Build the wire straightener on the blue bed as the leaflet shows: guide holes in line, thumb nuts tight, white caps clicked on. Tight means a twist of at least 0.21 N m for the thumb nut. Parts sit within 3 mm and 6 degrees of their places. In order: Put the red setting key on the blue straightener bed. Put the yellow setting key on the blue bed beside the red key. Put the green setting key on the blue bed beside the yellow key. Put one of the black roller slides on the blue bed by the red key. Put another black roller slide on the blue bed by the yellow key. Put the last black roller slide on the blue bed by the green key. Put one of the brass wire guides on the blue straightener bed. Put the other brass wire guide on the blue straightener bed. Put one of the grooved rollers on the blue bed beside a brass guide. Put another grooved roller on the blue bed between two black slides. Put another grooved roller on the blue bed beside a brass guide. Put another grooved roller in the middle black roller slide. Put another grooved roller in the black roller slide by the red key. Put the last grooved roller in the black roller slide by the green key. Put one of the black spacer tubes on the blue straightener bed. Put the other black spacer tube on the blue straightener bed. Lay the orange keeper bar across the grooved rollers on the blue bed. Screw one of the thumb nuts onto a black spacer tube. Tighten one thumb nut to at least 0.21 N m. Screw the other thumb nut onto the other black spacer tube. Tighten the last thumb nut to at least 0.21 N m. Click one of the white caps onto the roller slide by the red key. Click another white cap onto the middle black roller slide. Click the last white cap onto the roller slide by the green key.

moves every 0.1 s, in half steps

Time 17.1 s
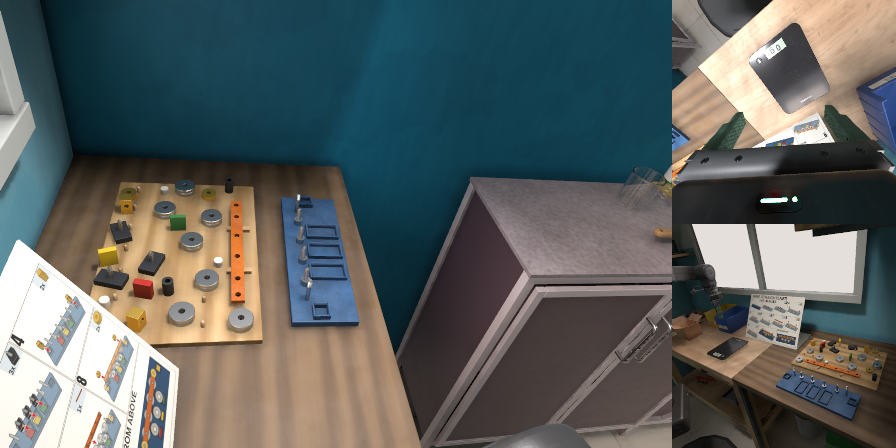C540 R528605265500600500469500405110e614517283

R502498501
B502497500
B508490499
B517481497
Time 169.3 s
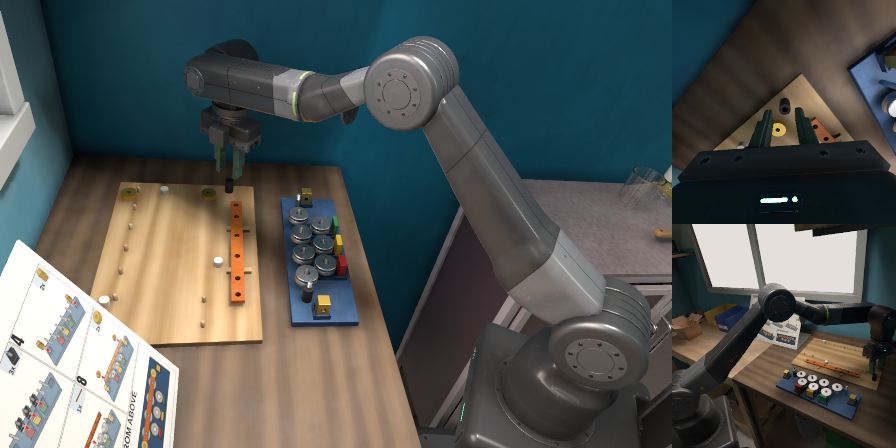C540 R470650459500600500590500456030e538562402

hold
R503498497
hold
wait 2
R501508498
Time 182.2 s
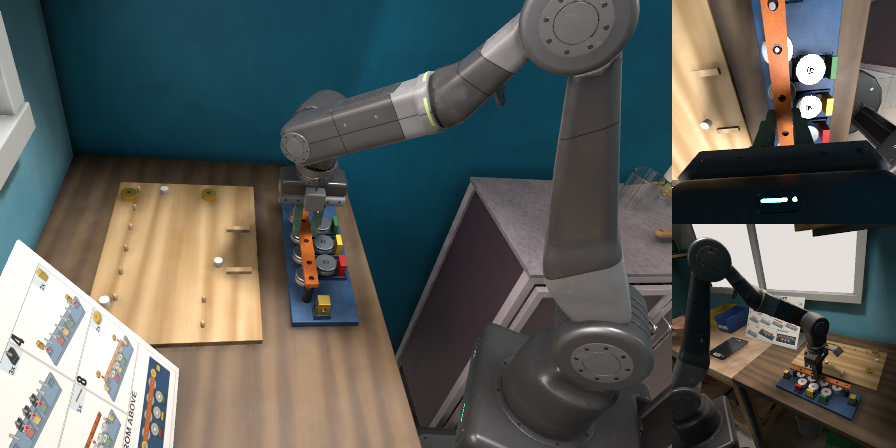C540 R512648418500600500599500515022e567527377

R501508498
R501512498
R500510500
R501510498
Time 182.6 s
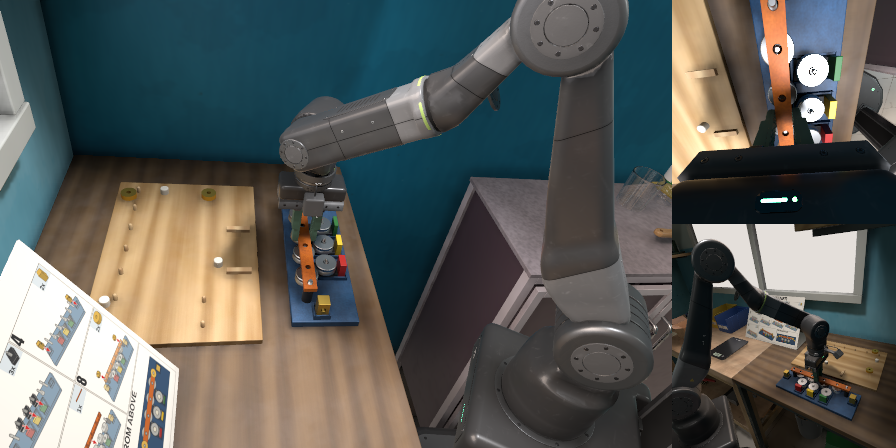C540 R512651418500600500599500515022e565528378

R501508498
R503504500
hold
hold
hold
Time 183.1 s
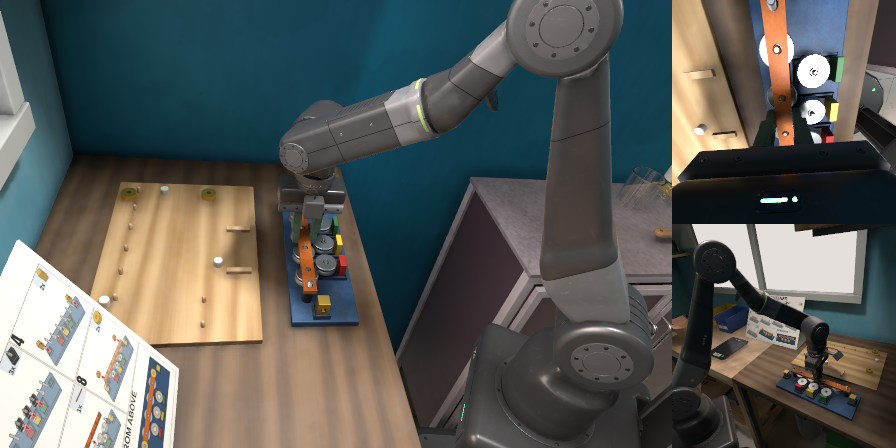C540 R512652418500600500599500515022e565529378

R501500498500500500510
R501500498500500500509
hold
hold
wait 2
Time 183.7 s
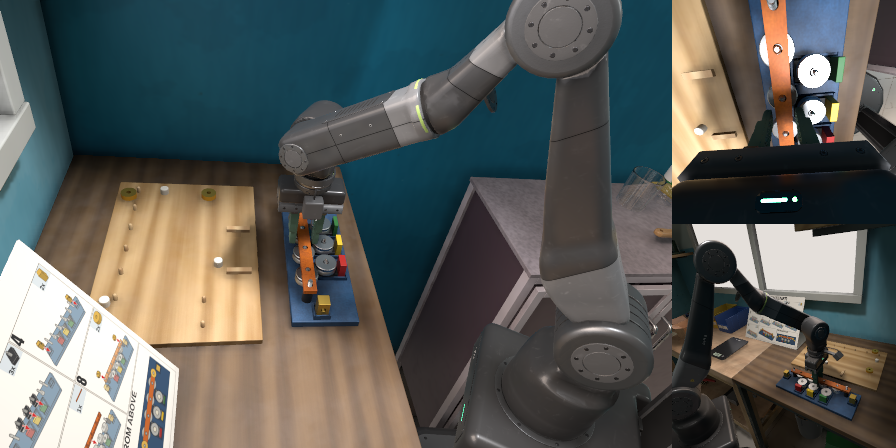C540 R512653418500600500599500515031e564529378

R501488498
R500468500
R483452511500492500500
R453450531500480500500
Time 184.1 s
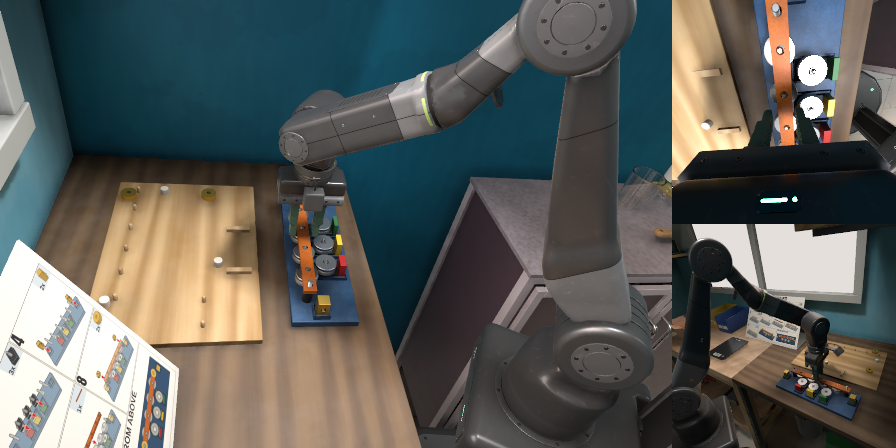C540 R510647419500600500599500517031e567527378

R426464548500472500500
R411478556500470500500
R406490559500468500510
R406498559500468500500
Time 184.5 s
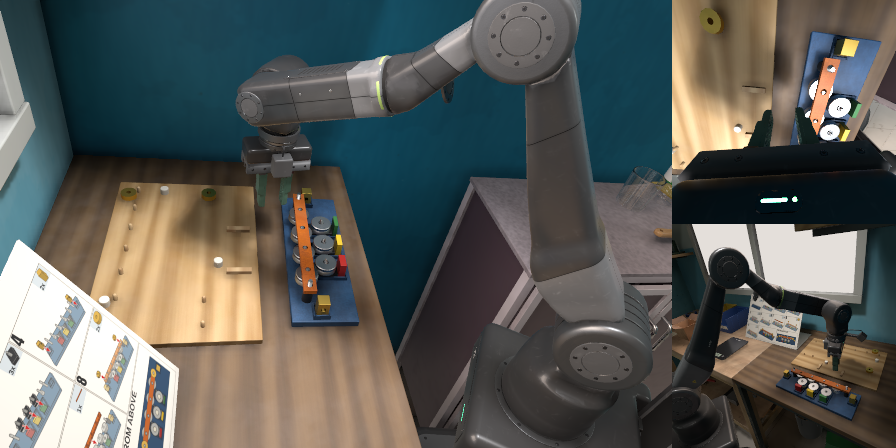C540 R492642430500600500592500538031e557535384

R406504559500468500500
R406510559500468503500
R410518557500468503500
R417524553502470501500
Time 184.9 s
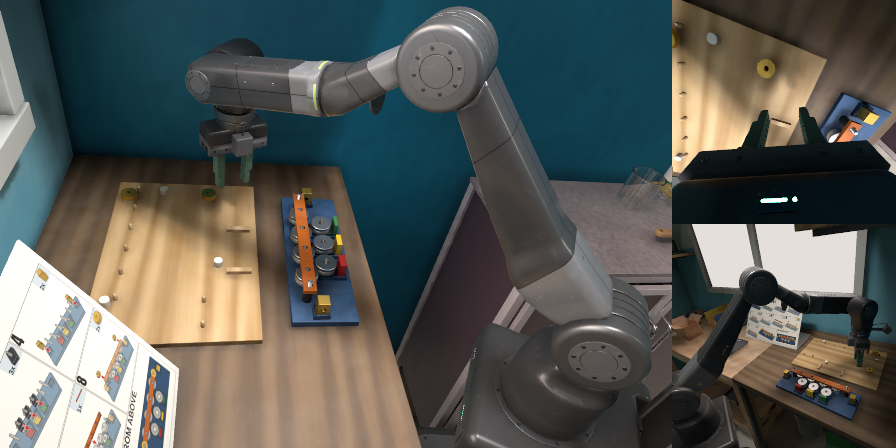C540 R472644443500600499581500559041e542551392

R434528541502476501500
R457530526502484501500
R481522513
R495510503
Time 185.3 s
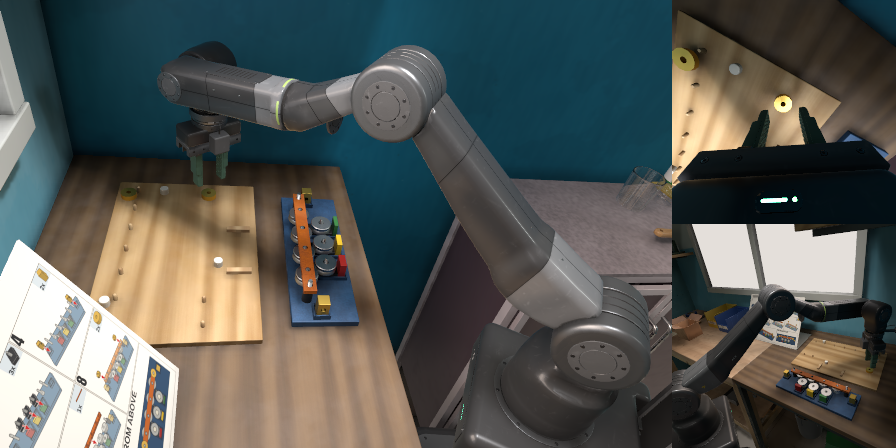C540 R462650450501600500573500569041e533565397

R500500500499500502500
hold
hold
R501510498
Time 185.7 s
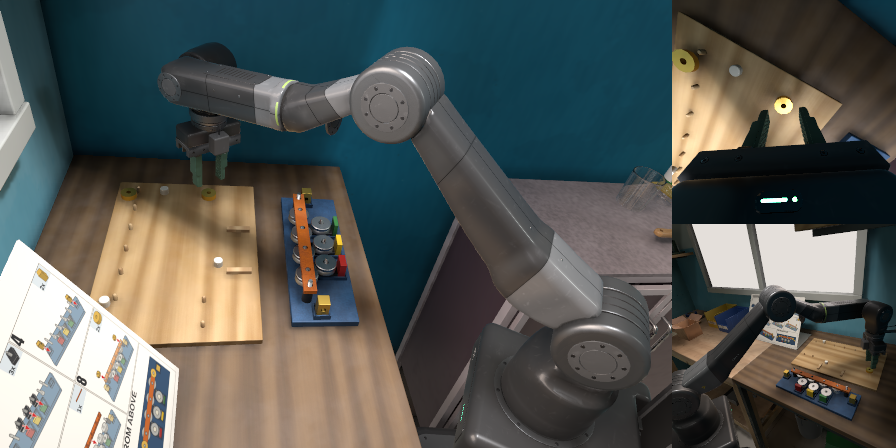C540 R462650450500600499573500569041e533565397

R501524498
R501536498
R501540498
R501534498
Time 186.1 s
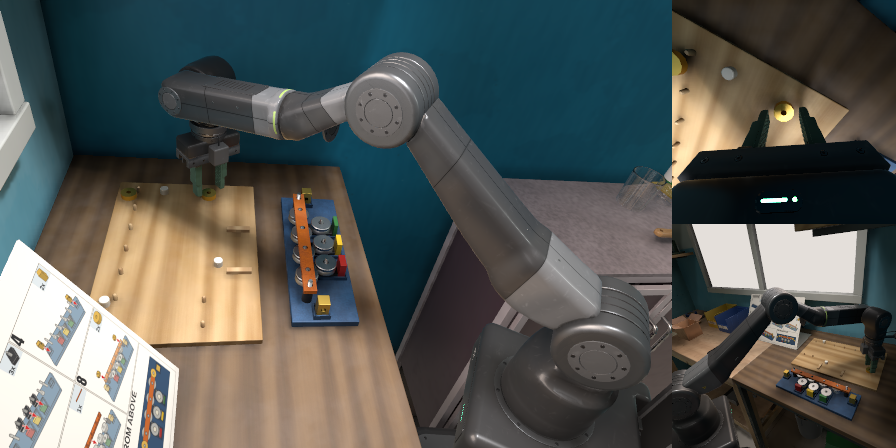C540 R462657450500600499573500569041e532568398

R503524497
R501512498
R501502498
hold
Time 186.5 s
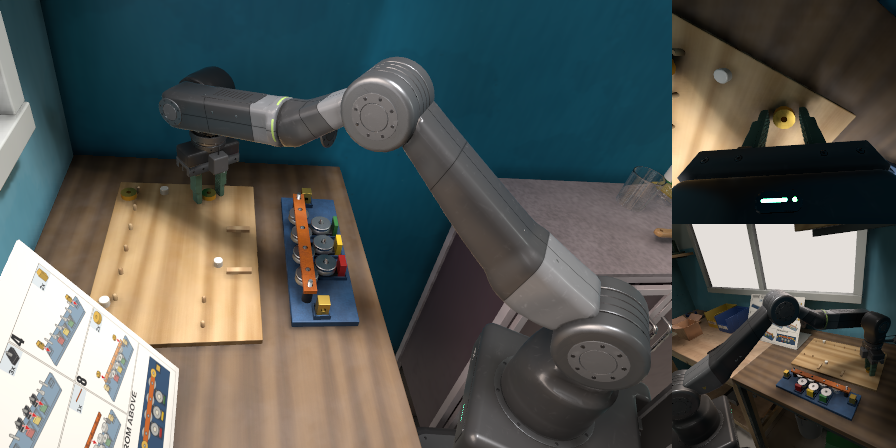C540 R462661450500600499573500569041e531569398

R501498498502500501460
R501498498
hold
hold
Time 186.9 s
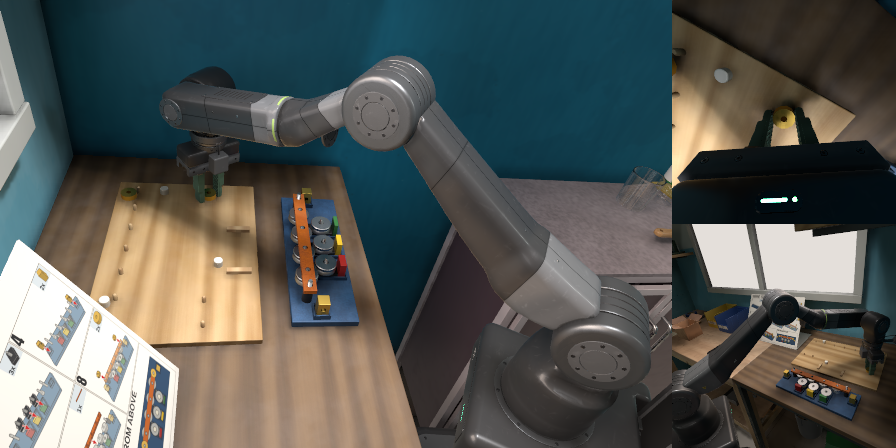C540 R462661450500600500573500569029e531569398

hold
hold
R503494500
R504476498
R505456494500498500500
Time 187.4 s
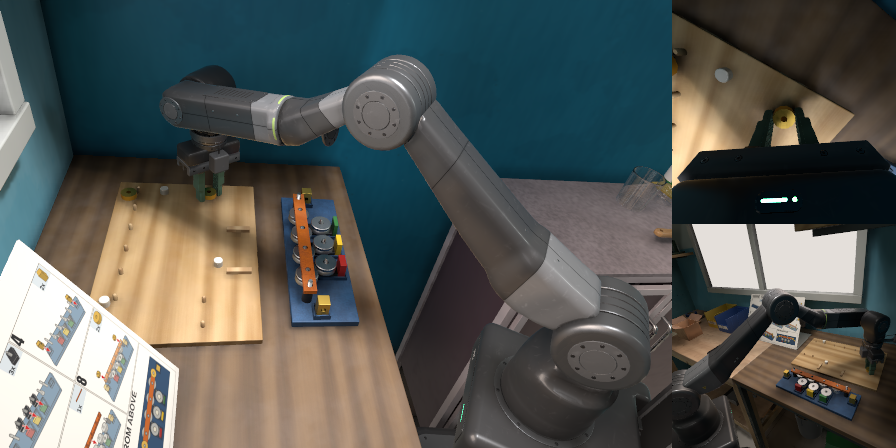C540 R462659450500600500573500569029e532568398

R521436476500492500500
R540428455500488500500
R558434437500486500500
R569452425498484499500
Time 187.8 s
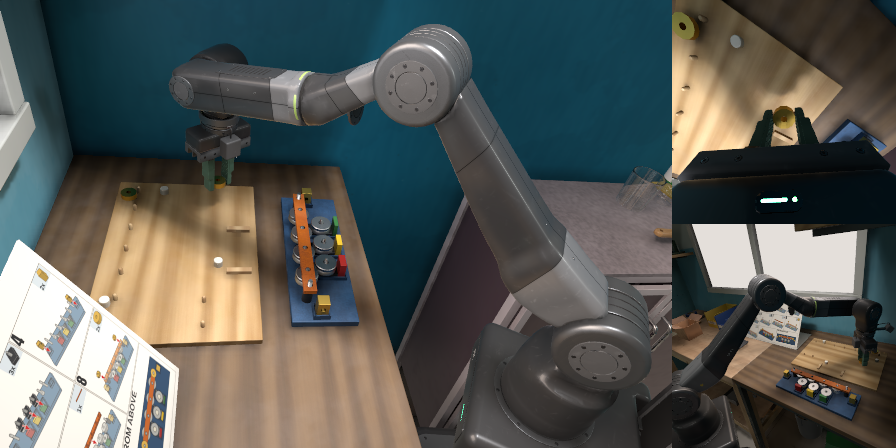C540 R469646442499600500567500574029e540553392

R574468418500484497500
R575476417501484498500
R576482415500484500500
R579488415498486499500
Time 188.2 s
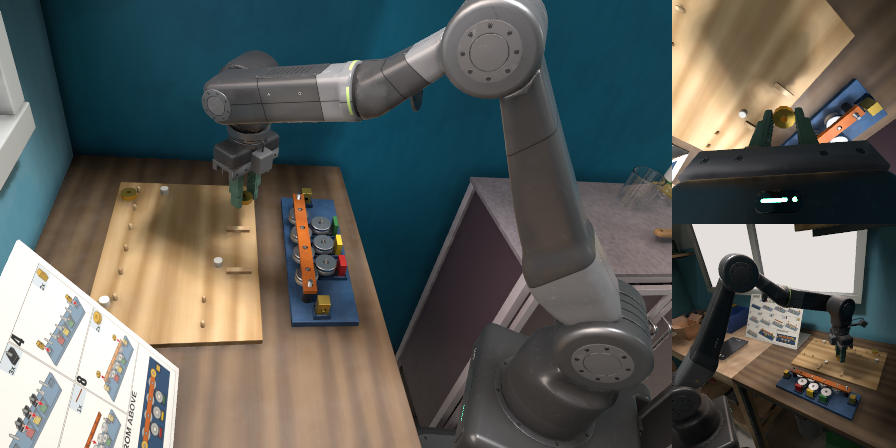C540 R484641424499600501558500582029e553537380

R579492415498486499500
R578496414498484499500
R576500415500484500500
R576504415500484500500
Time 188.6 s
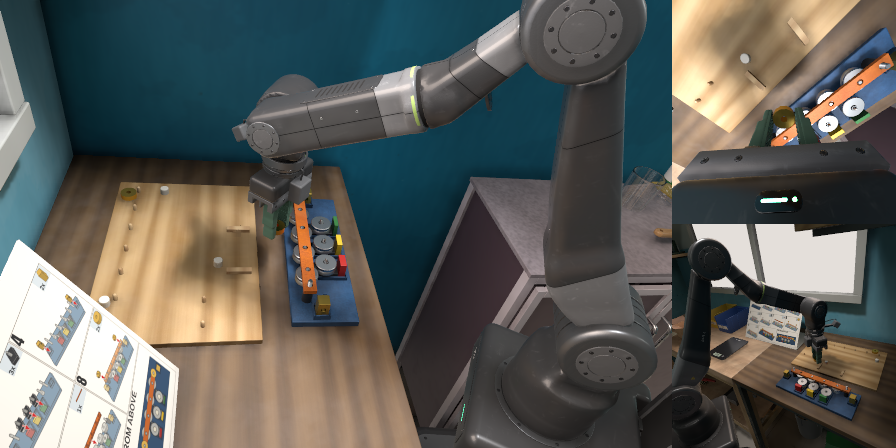C540 R499640408500600500550500587029e567526371

R575508420498486499500
R569512427498486499500
R551516446500490500500
R531516466500494500500
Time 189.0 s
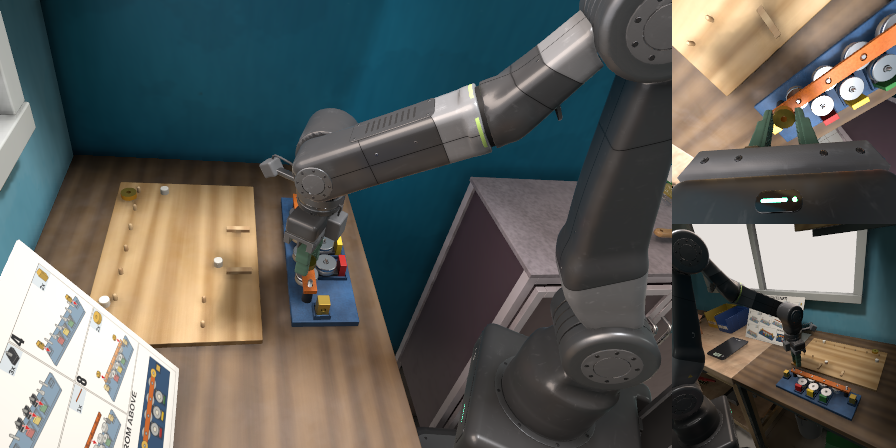C540 R514643391500600500540500592029e576521363

R516512484
hold
hold
hold
R500506500
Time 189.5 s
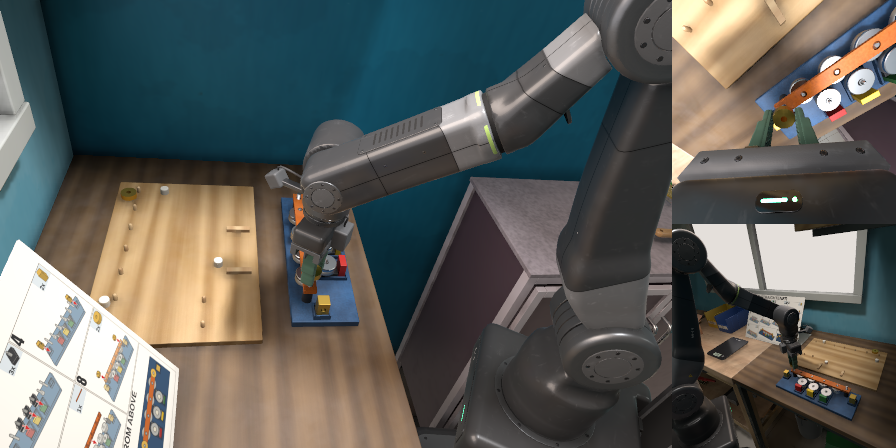C540 R516645389500600500539500592029e577521363

R500512500
R500514500
R502510501
R503506500
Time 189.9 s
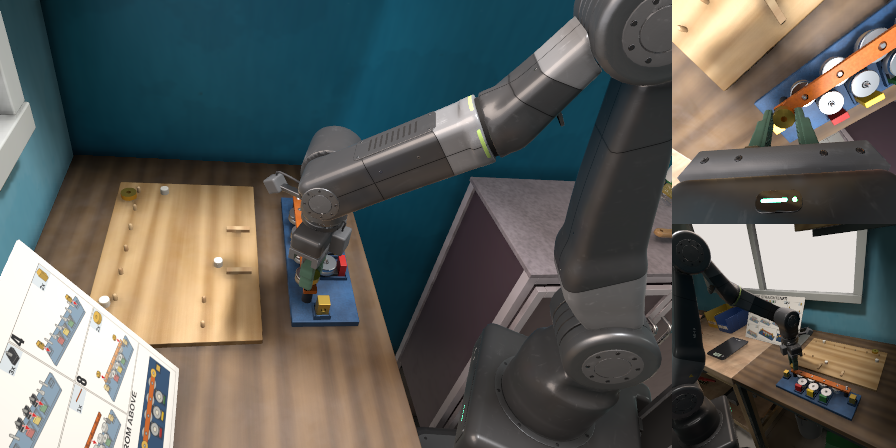C540 R516647389500600500539500592029e574522363

hold
hold
hold
R500504500
R500508500
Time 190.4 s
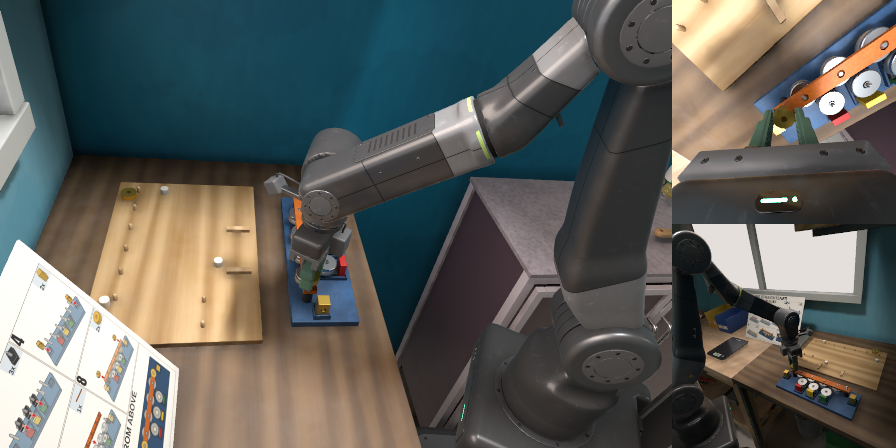C540 R516648389500600500539500592029e574522363

R503506500
hold
hold
R500500500500548500500
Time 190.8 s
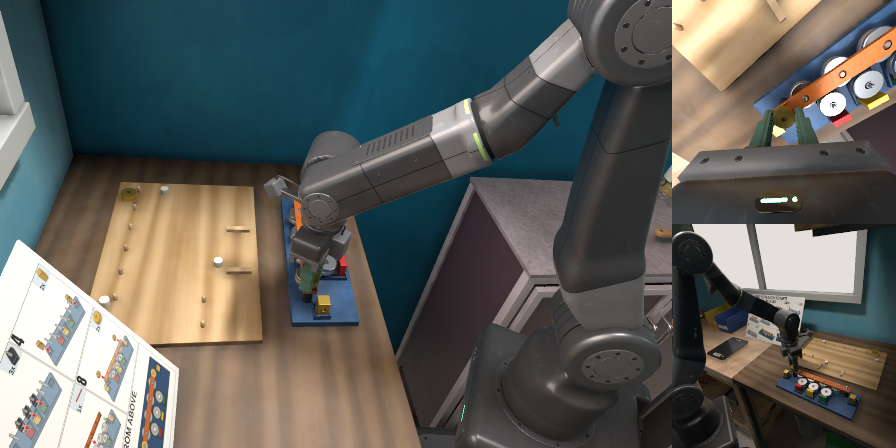C540 R516649389500600500542500591029e573522363

R500500500500594500500
R502500501500612500500
R502500501500612500500
R502500501500612500500
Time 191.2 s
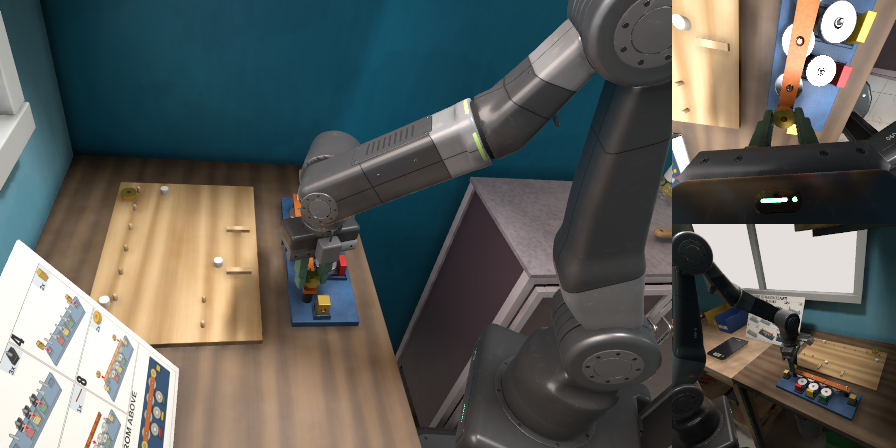C540 R516649389500600500595500532029e573522363

R502500501500614500500
R502500501500614500500
R502500501500614500500
R503500500500614500500
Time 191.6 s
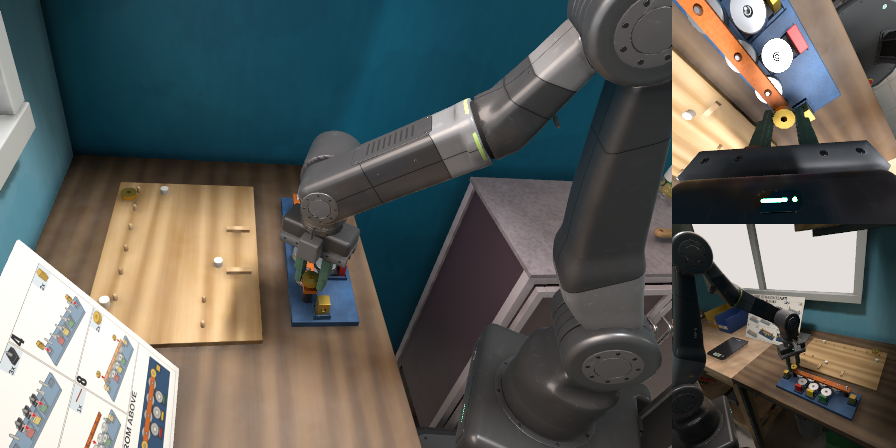C540 R516649389500600500587500451029e573522363

R503500500500612500500
R503500500500612500500
R503500500500614500500
R503500500500614500500
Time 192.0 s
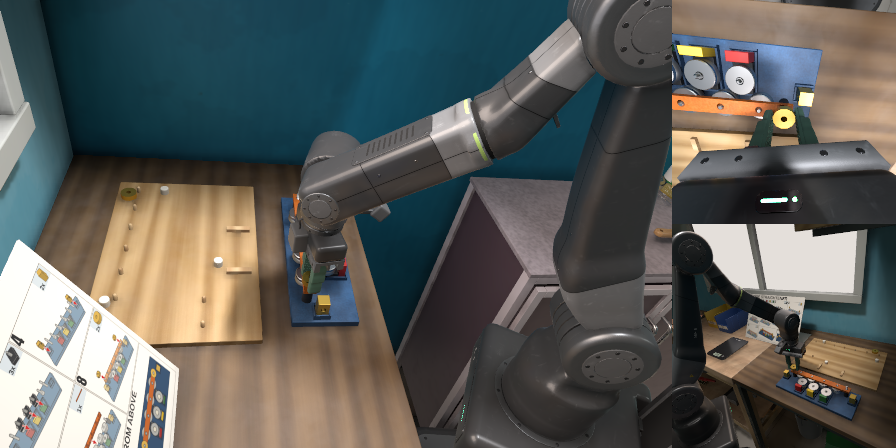C540 R516649389500600500522500403029e573522363

R503500500500614500500
R503500500500612500500
R503498500500612500500
R501498498500614500500
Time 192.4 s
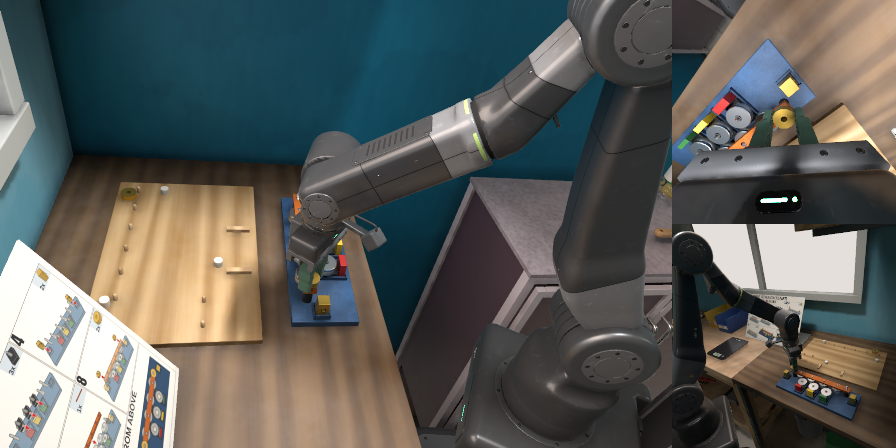C540 R516649389500600500443500418029e573522363

R501498498500614500500
R501498498500612500500
R501498498500612500500
R501498498500614500500
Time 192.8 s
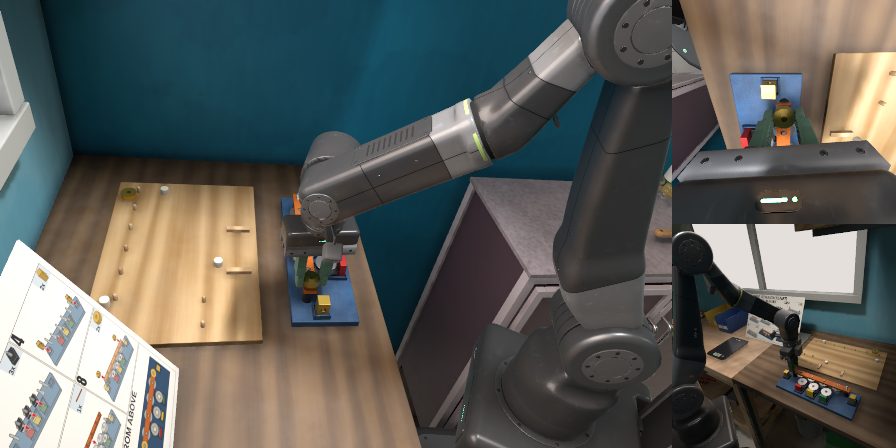C540 R516649389500600500401500486029e573522363

R501498498500614500500
R500498500500614500500
R500498500500614500500
R500498500500614500500
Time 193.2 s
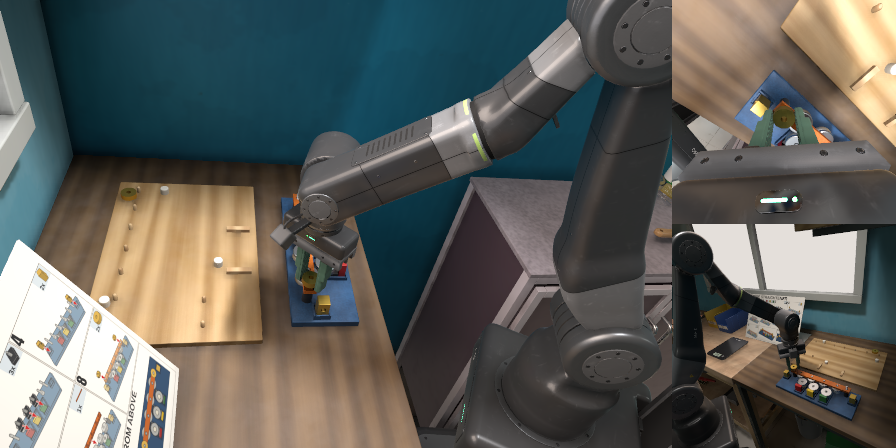C540 R516649389500600500424500565029e573522363

R500498500500612500500
R500498500500612500500
R500498500500606500500
R500498500500568500500
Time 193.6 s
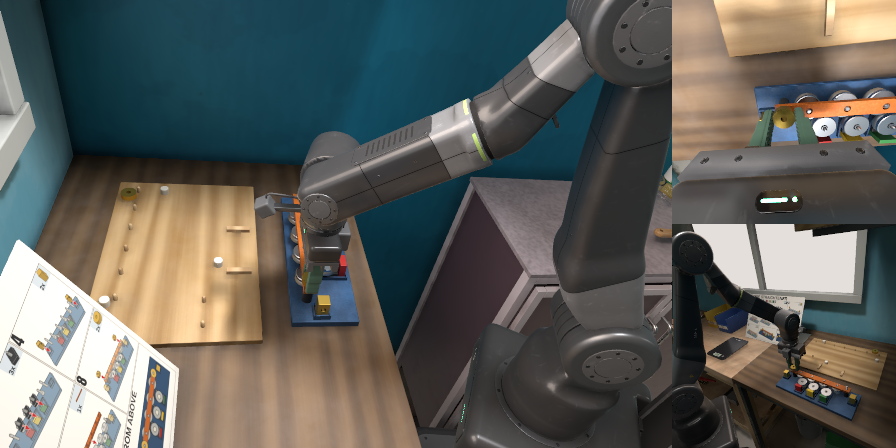C540 R516649389500600500490500600029e573522363

hold
hold
R500498500500500500500
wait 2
R500498500500500500510
R500498500500500500509
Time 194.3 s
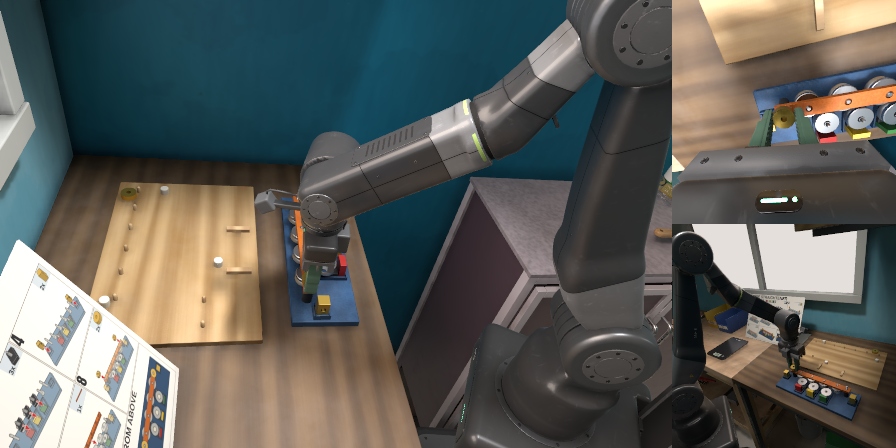C540 R516649389500600500496500600029e573522363

hold
hold
hold
R503500500
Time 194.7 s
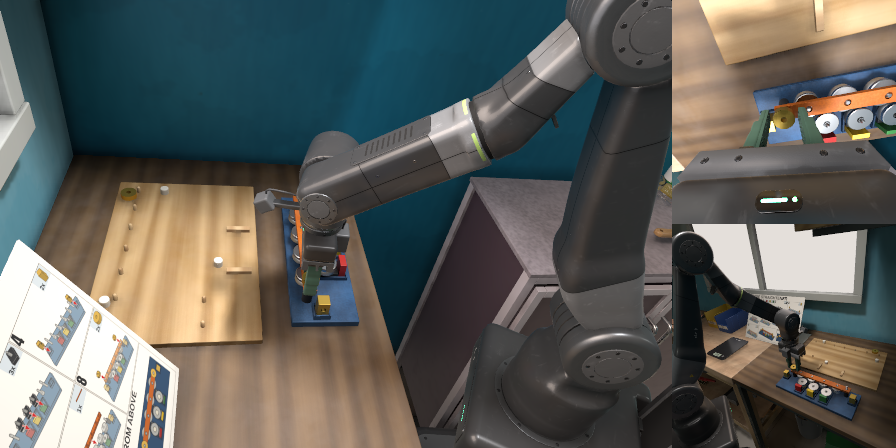C540 R516649389500600500495500600038e573522363

R503500500500492500500
R503500500499456502500
R503498500499416502500
R503498500500396500500
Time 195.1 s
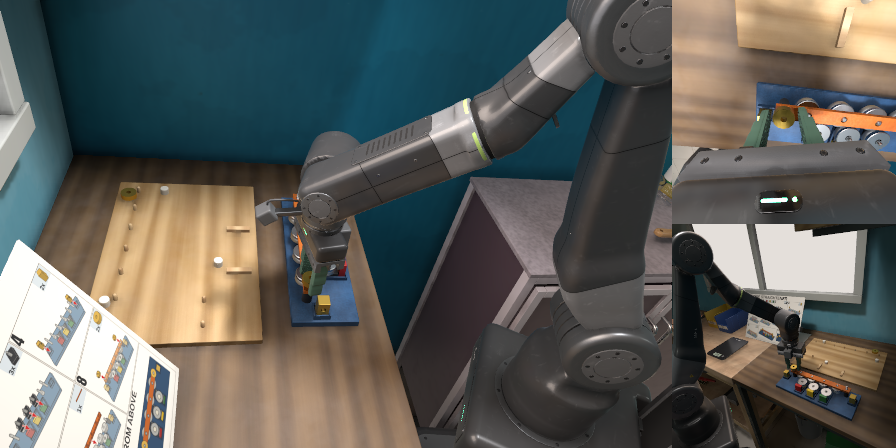C540 R516649389500600500456500590038e573522364

R501498498500394500500
R500500500500394500500
R502500501500394500500
R503498500500392500500
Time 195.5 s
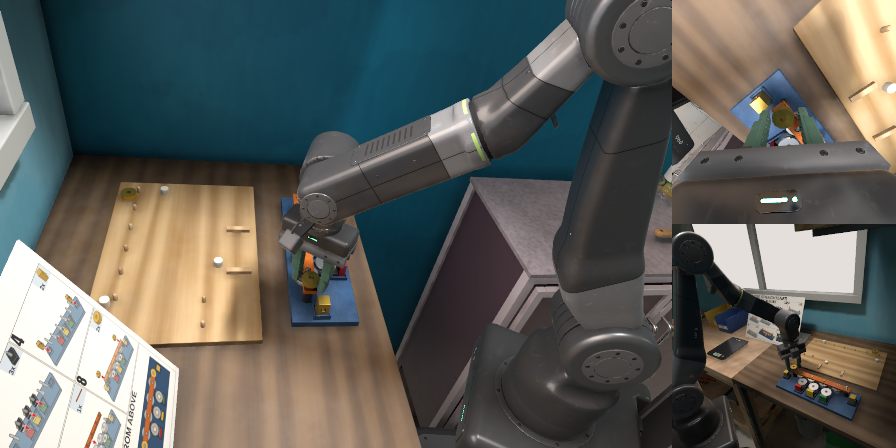C540 R516649389500600500405500532038e573522364

R503498500500392500500
R503498500500394500500
R501500498500394500500
R501500498500394500500
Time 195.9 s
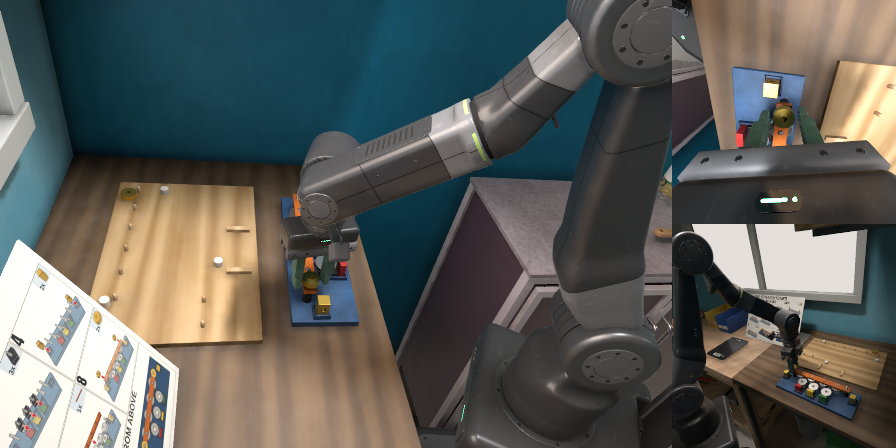C540 R516649389500600500410500456038e573522363

R502500501500394500500
R502498501500394500500
R500498500500394500500
R501498498500392500500
